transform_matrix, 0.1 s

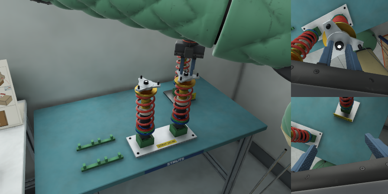R 635 -66 384, 39 31 -87, 62 -79 0, 110. L 560 192 347, -1 1 -100, -53 -85 0, 28. Camera -136 605 744, 79 -27 -55, -31 -95 2
right matrix: 0.685 0.615 0.391 0.635 0.532 -0.788 0.309 -0.066 0.498 -0.004 -0.867 0.384; gripper: 0.110
left matrix: 0.850 -0.526 -0.006 0.560 -0.526 -0.850 0.006 0.192 -0.008 -0.002 -1.000 0.347; gripper: 0.028

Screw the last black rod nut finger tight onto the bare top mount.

right matrix: 0.685 0.615 0.390 0.635 0.532 -0.788 0.309 -0.067 0.498 -0.005 -0.867 0.384
left matrix: 0.997 -0.083 -0.009 0.560 -0.083 -0.997 0.002 0.192 -0.009 -0.001 -1.000 0.346
